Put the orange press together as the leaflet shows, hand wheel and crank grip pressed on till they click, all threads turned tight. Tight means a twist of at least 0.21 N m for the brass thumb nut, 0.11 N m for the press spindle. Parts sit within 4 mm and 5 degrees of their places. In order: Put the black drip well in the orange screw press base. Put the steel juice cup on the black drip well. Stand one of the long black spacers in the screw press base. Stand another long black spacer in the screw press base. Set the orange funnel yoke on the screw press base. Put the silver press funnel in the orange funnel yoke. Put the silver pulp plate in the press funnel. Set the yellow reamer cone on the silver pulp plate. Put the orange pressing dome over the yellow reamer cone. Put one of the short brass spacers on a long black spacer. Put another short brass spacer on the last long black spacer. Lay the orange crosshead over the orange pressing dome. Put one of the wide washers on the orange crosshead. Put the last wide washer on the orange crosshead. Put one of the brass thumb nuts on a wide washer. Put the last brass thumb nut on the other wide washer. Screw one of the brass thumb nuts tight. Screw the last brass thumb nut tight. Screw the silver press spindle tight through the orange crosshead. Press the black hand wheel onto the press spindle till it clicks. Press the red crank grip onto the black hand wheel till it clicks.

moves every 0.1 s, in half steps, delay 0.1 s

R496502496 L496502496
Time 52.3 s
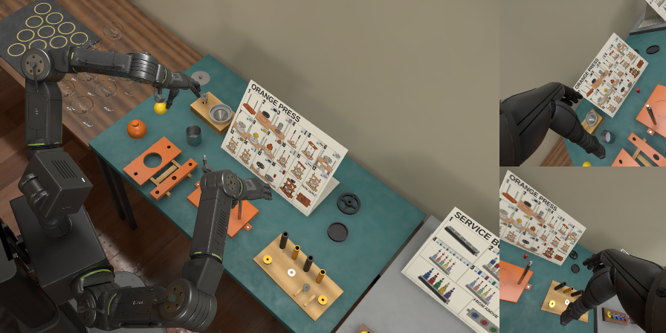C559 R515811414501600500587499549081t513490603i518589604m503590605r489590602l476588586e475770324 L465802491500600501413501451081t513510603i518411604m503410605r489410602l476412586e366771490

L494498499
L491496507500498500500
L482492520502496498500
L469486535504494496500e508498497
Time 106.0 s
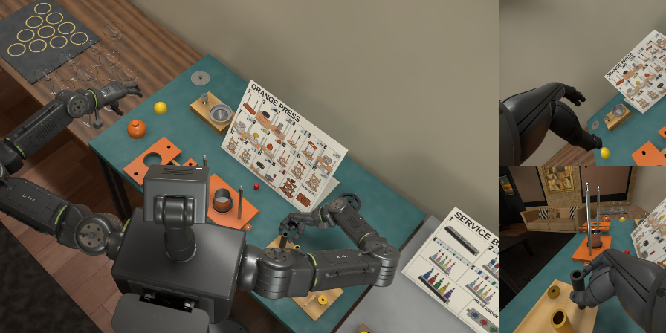C559 R548881417452571448426500567015t513520604i512557605m505537562r491534556l482533550e596808366 L425810493531591529433542439067t513501605i520421605m506421605r491466555l482467550e352779403

Rt500504500i501494500
Rt500504500i501494500
Rt500502499i500497499
Rt501508498i501492497m500500498r500500498l501500499
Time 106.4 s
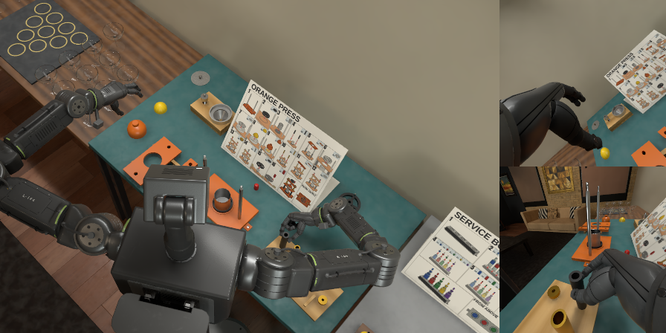C559 R548881417452571448426500567010t513522605i513553606m505537562r491534556l482533550e596808366 L425810493531591529433542439067t513501605i520421605m506421605r491466555l482467550e352779403

Rt501514496i502487495m500500497l501500498
Rt501516495i502487495r500500497
Ri502487495m500500497l501500498
Rr500500498l501500498
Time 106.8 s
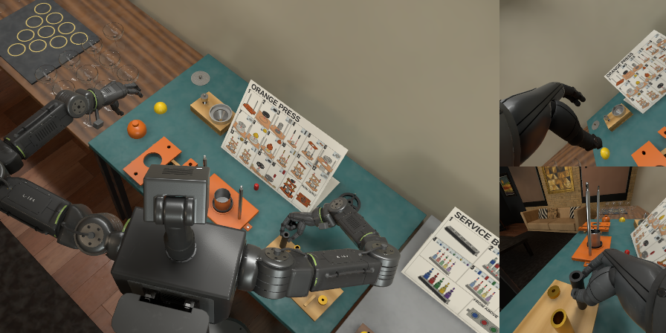C559 R548881417452571448426500567008t513524604i513552605m505537560r491534554l482533548e596808366 L425810493531591529433542439067t513501605i520421605m506421605r491466555l482467550e352779403

Rm500500497r500500498
Rt501514496r500500498l500500498
hold
Rm500500498r500500498l500500498
hold
R498490496m500500498r500500498l500500498
R496472496
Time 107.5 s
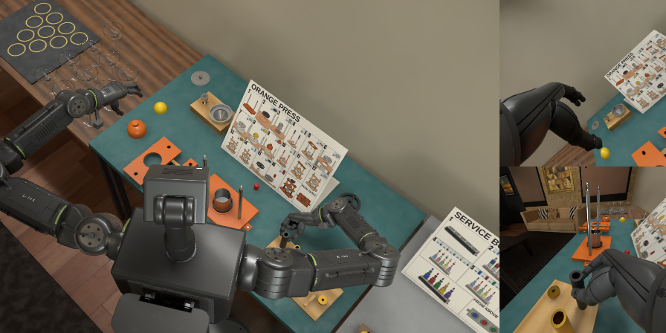C559 R548881417452571448426500567008t513524604i513552605m506537555r492533550l482533545e596808366 L425810493531591529433542439067t513501605i520421605m506421605r491466555l482467550e352779403

R492448503m500500498r500501498l500501499
R483426513
R471408531
R456398548e501472530
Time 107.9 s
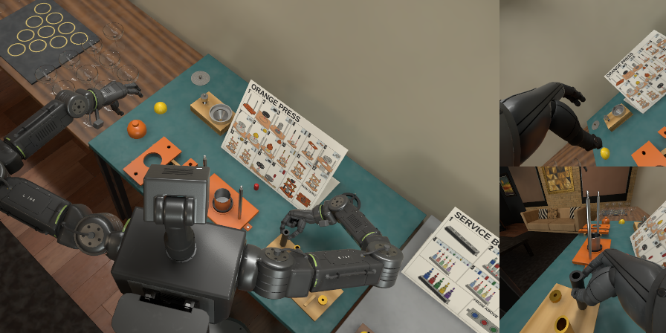C559 R548876418452571448426500568008t513524604i513552605m506537553r492534548l482534543e598805364 L425810493531591529433542439067t513501605i520421605m506421605r491466555l482467550e352779403

R443392563
R434390574498502500500
R429394580
R425398585
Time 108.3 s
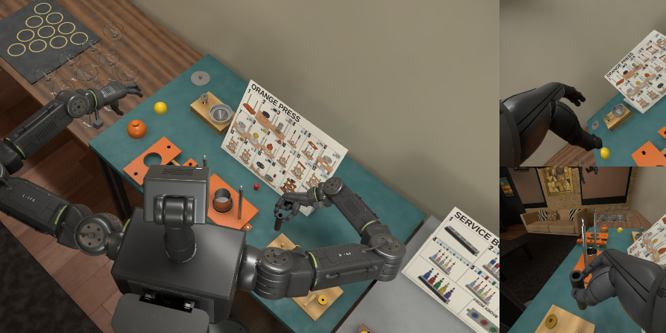C559 R541860427453571448426500568008t513524604i513552605m506537553r492534548l482534543e598801369 L425810493531591529433542439067t513501605i520421605m506421605r491466555l482467550e352779403

R421406587
R418412591500500500500e459486602
R412418594
R408422594
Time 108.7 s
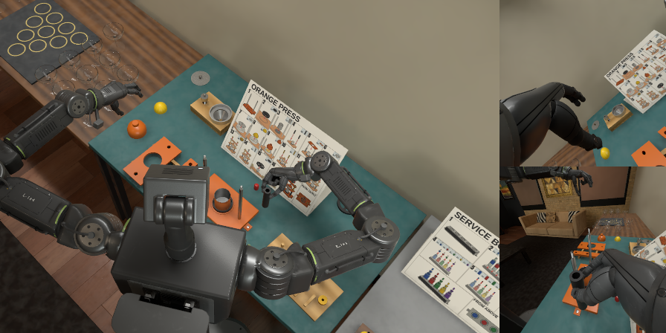C559 R530845440452570447426501568008t513524604i513552605m506537553r492534548l482534543e594799380 L425810493531591529433542439067t513501605i520421605m506421605r491466555l482467550e352779403

R403422589500500500500
R396420579
R391416566e433470588
R388412550e435462580
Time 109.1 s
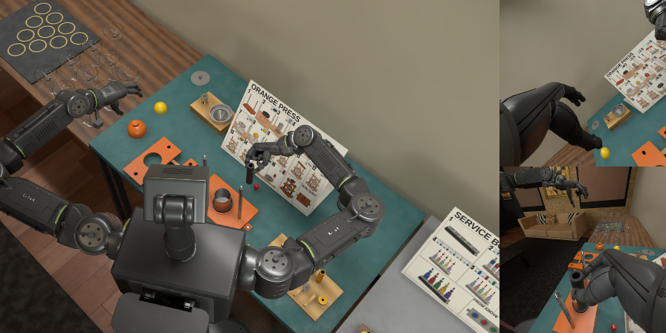C559 R516833454453570447426501567008t513524604i513552605m506537553r492534548l482534543e586796396 L425810493531591529433542439067t513501605i520421605m506421605r491466555l482467550e352780403

R383410538
R380410530500502500500
R380430532
R383468540
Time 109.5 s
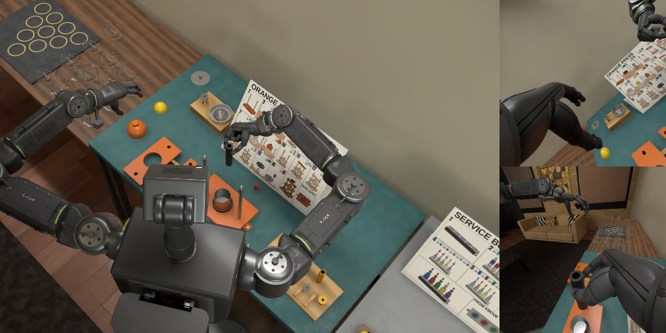C559 R499820462453570447426501567008t513524604i513552605m506537553r492534548l482534543e576789407 L425810493531591529433542439067t513501605i520421605m506421605r491466555l482467550e352779403

R401508541e417508557
R429538532500500500500e435518540
R459544518e460526522
R482534506e479524510
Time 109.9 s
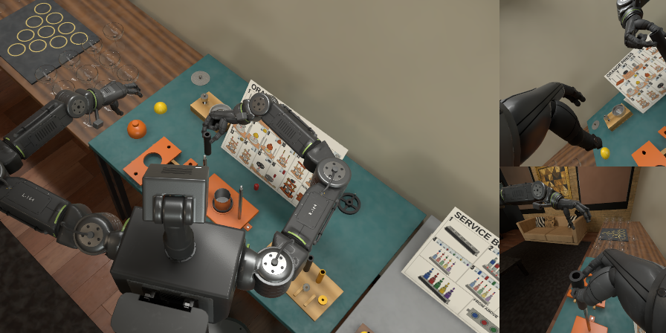C559 R483817468453570446426502567008t513524604i513552605m506537553r492534548l482534543e564788416 L424810493531591529433542439067t513501605i520421605m506421605r491466555l482467550e352779403

Re490514505
hold
R496504496
hold
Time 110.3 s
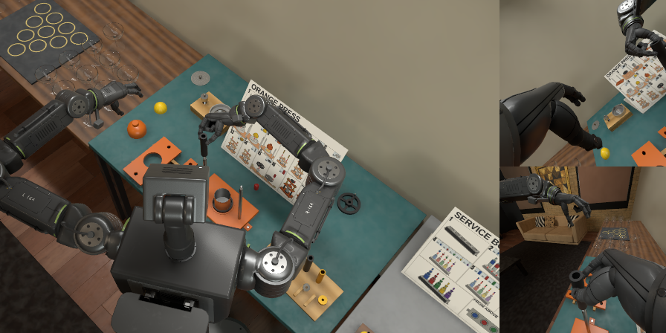C559 R482821469453570446426502567008t513524604i513552605m506537553r492534548l482534543e562789417 L425810493531591529433542439067t513501605i520421605m506421605r491466555l482467550e352779403

hold
hold
hold
R500510496500502498500
R500518498
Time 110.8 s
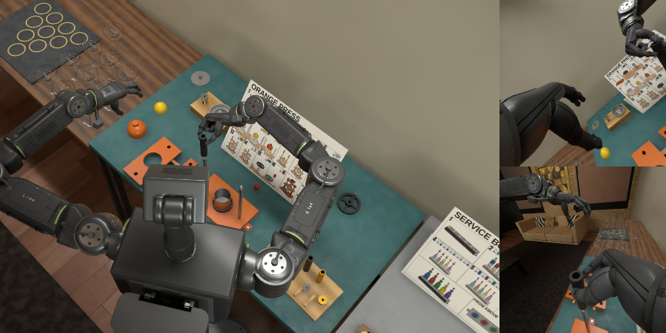C559 R482821469453570446426502567008t513524604i513552605m506537553r492534548l482534543e562789417 L425810493531591529433542439067t513501605i520421605m506421605r491466555l482467550e352780403

R500526498498502498500
R500528498
R498530496
R498532496
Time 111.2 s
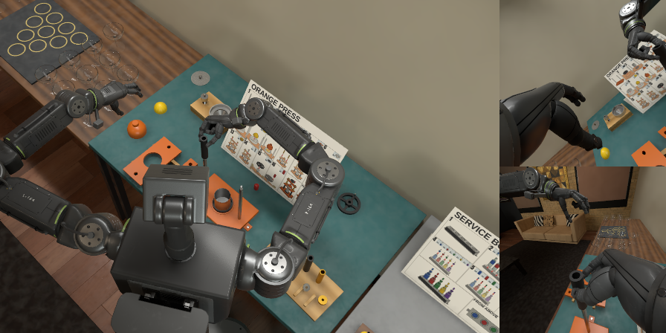C559 R482825470453570446427503568008t513524604i513552605m506537553r492534548l482534543e562791417 L425810493531591529433542439067t513501605i520421605m506421605r491466555l482467550e352780403

R498534496
R498540498
R498558496
R498576496
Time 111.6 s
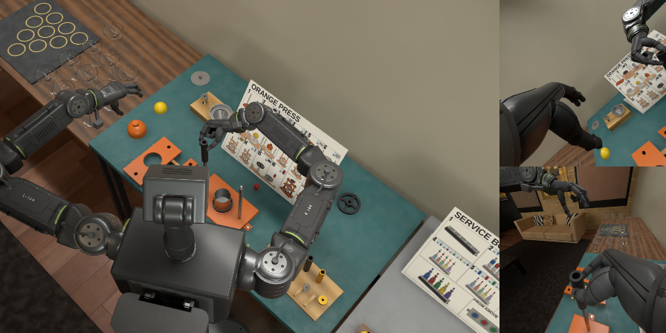C559 R482830469453570446427503568008t513524604i513552605m506537553r492534548l482534543e562794416 L425810493531591529433542439067t513501605i520421605m506421605r491466555l482467550e352780403

R498590496
R498598496e476558498
R498602496e472556498
R498604496e468556499
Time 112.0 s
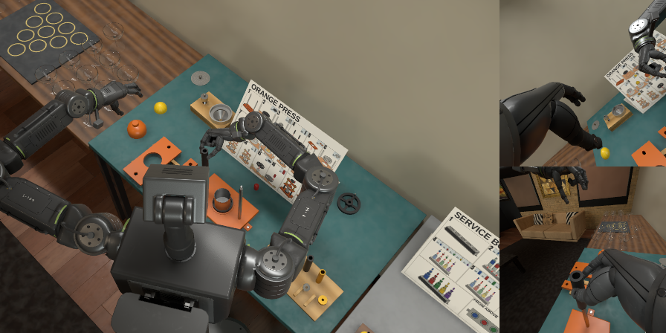C559 R482844469453569446427503568008t513524604i513552605m506537553r492534548l482534543e560801416 L425810493531591529433542439067t513501605i520421605m506421605r491466555l482467550e352780403

R498606496e464558497
R498606496e460560497
R497604494e455560496
R497604494e449558496
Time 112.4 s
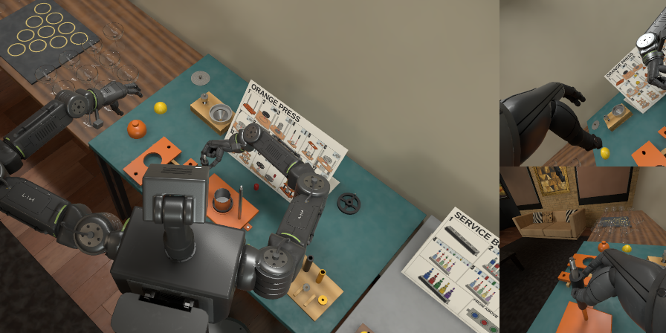C559 R482859470452569446427503568008t513524604i513552605m506537553r492534548l482534543e556809415 L425810493531591529433542439067t513501605i520421605m506421605r491466555l482467550e352779403

R499600494e446554497
R499592494
R497574494
R497554494
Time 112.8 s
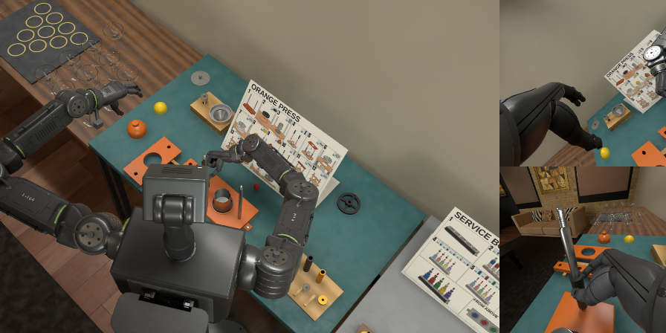C559 R482875469452569446427503568008t513524604i513552605m506537553r492534548l482534543e549817414 L424810493531591529433542439067t513501605i520421605m506421605r491466555l482467550e352779403

R497532494
hold
hold
hold
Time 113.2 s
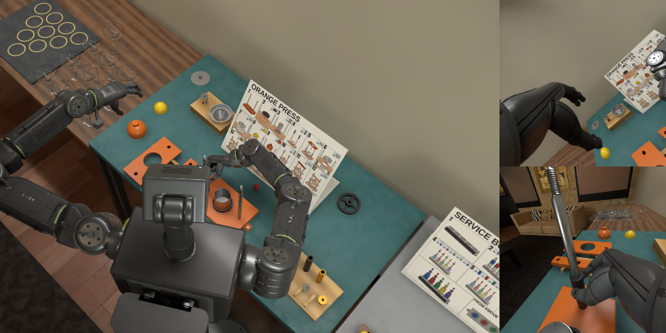C559 R482880469452569446427503568008t513524604i513552605m506537553r492534548l482534543e545821414 L425810493531591529433542439067t513501605i520421605m506421605r491466555l482467550e352779403

hold
Rt500511497i501490497r500501500
R500496496t500504499i500497499
Rt500499500i500501500r500499500
Rt500499500i500501500r500499500
Rt500498500i500501500
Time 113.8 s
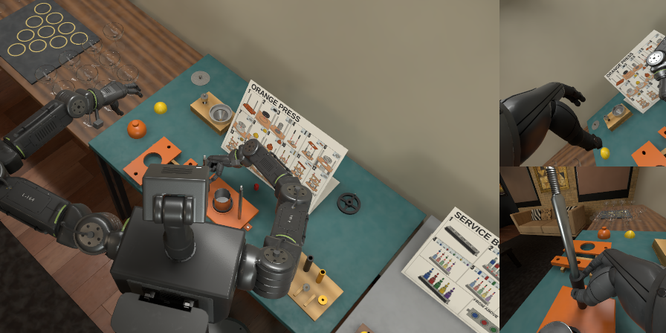C559 R482880469453570446427503568010t513523604i513554605m506537553r492534548l482534543e545821414 L425810493531591529433542439067t513501605i520421605m506421605r491466555l482467550e352779403

R497498494t500498500i500502500
Rt500495500i500506500m500500501r500500501l500500501
Rm500499505r500499502l500500502
Ri500505500m500500505r500501504l500499502
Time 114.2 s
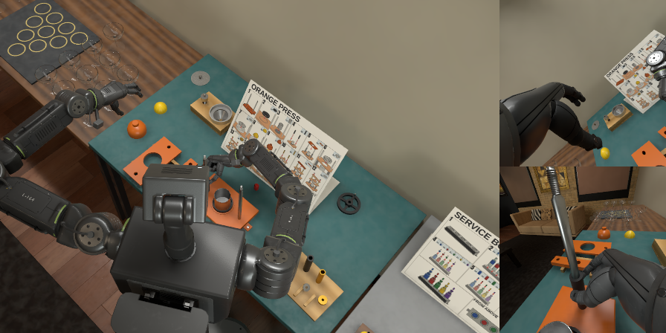C559 R482880469453570446427503568016t513519604i513558605m506537553r492534548l482534544e545820414 L425810493531591529433542439067t513501605i520421605m506421605r491466555l482467550e352779403

Rm500500505r500500504l501499505
R500496496t500498500i500503500m500500505r500499503
R504484504t500497500i500503500r500499503l500500503
R513468513i500503500
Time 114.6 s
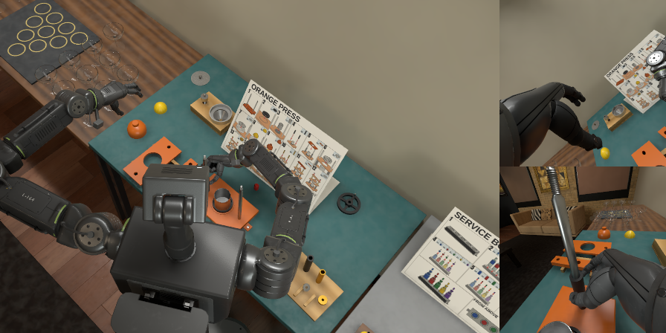C559 R482880469453570446427503568020t513517604i513562605m506536560r492533553l482533549e545821414 L425810493531591529433542439067t513501605i520421605m506421605r491466555l482467550e352779403

R522452520t500498500l500500501
R534444523r500501501
R562442519502504500500
R589448502502506500500
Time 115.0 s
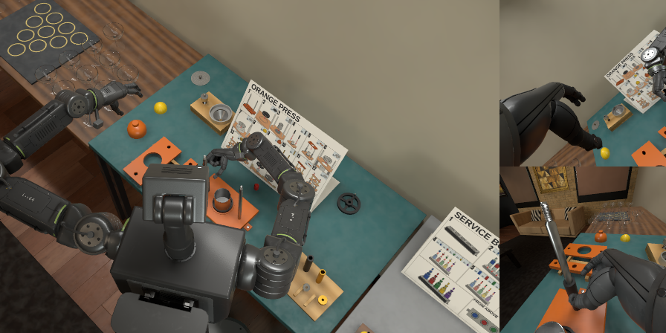C559 R486873473453570446427503568023t513514604i513565605m506536562r492533555l482533550e547818415 L425810493531591529433543439067t513501605i520421605m506421605r491466555l482467550e352779403

R610460472502508500500e601480463
R619476442502508502500e621484441
R619486417
R618492404500506502500
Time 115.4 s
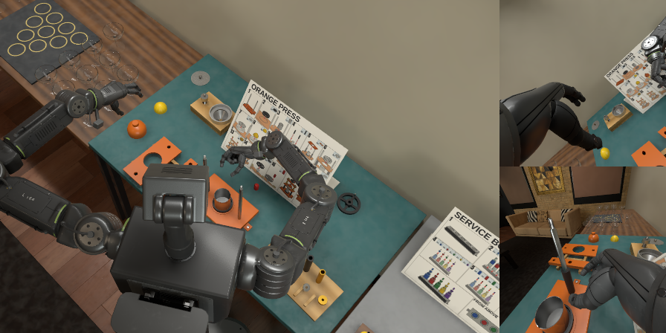C559 R502868470450570449430502571024t513514604i513565605m506536562r492534555l482533550e561814410 L425810493532591529433543439067t513501605i520421605m506421605r491466555l482467550e352779403

R616492398500504500500
R613490396500504500500
R613488394500504500500e590478400
R611486392
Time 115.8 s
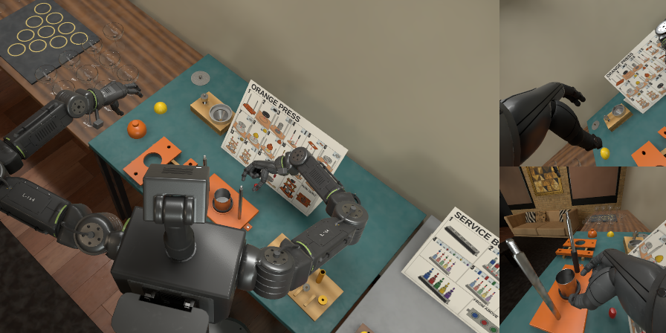C559 R520866455449571452432501573024t513514604i513565605m506536562r492534555l482533550e580812396 L425810493532590529433543439067t513501605i520421605m506421605r491466555l482467550e352779403

R611486392500504500500
R609486390
R609486390
R607486388498502500500
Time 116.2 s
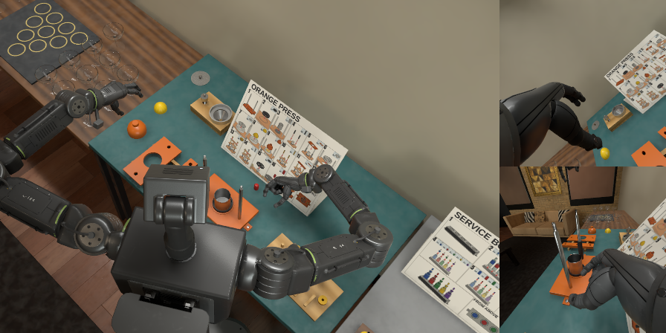C559 R538864440447571453434500575024t513514604i513565605m506536562r492534555l482533550e593807378 L425810493532590529433543439067t513501605i520421605m506421605r491466555l482467550e352780403

R605488387
R605490387498502500500
R605490387
R605492387500502500500
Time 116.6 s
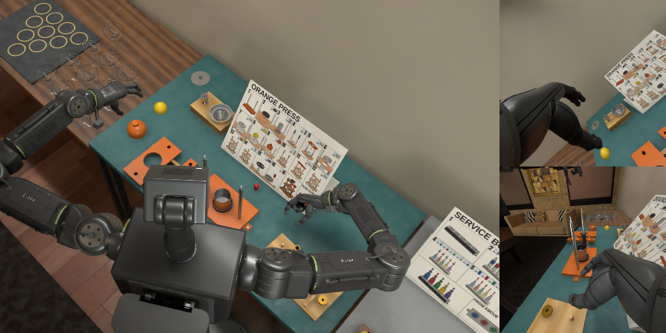C559 R554862423447571454435501576024t513514604i513565605m506536562r492534555l482533550e599801361 L425810493532590529433543439067t513501605i520421605m506421605r491466555l482467550e352780403

R601496389
R589504394
R563520412
R533534437
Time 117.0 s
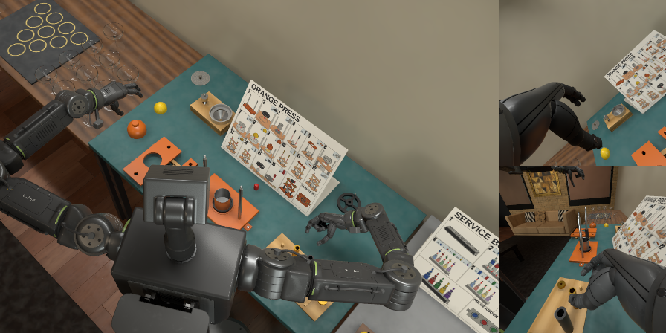C559 R569862407446571455436500577024t513514604i513565605m506536562r492534555l482533550e602794347 L425810492532590529433543439067t513501605i520421605m506421605r491466555l482467550e352780403

R511534463
R500522482500500500500
hold
hold
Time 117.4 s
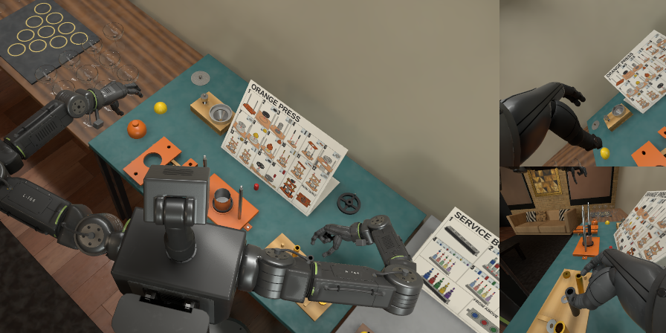C559 R572866401446571455436500577024t513514604i513565605m506536562r492534555l482533550e602793344 L425810493531591529433542439067t513501605i520421605m506421605r491466555l482467550e352779403

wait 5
R496500498
hold
hold
R492516495i500499500
R485532491
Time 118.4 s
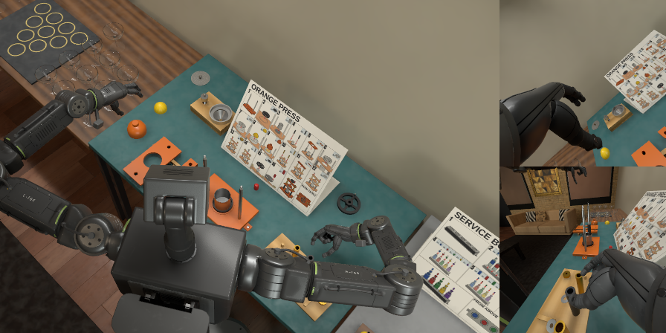C559 R572866401446571455436500577024t513514604i513565605m506536562r492534555l482533550e602793344 L425810493531591529433542439067t513501605i520421605m506421605r491466555l482467550e352779403

R481548488498500500500
R479554486e497532530
R479554486e497530530
R481552486500498500500
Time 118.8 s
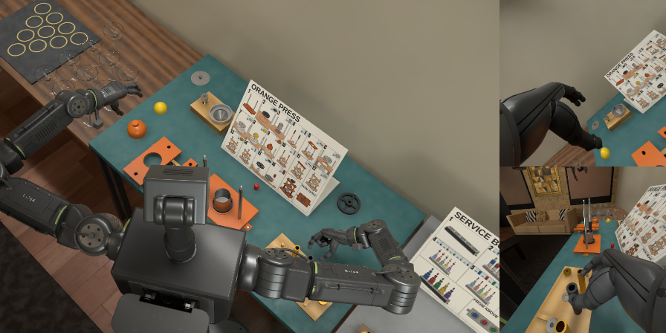C559 R570872400446570454436500577023t513514604i513564605m506536562r492534555l482533550e601795345 L425810493531591529433542439067t513501605i520421605m506421605r491466555l482467550e352779403

R483546485
R485540487
R487528489
hold
